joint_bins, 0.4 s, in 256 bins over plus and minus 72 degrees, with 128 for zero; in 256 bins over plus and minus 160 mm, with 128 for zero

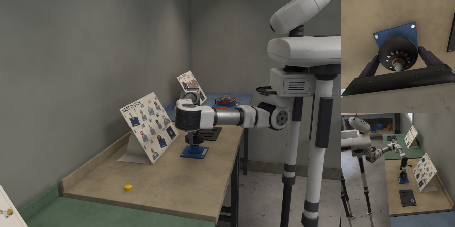R joints -31 95 85 125 83 91 97, 571 -208 81, 0 -1 -100, -20 -98 1, 105. Torso joints 639. Base. Camera 468 1145 584, 15 -95 -26, -99 -15 -4

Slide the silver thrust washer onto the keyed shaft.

128 130 124 127 123 130 128 243 128 128 128 128
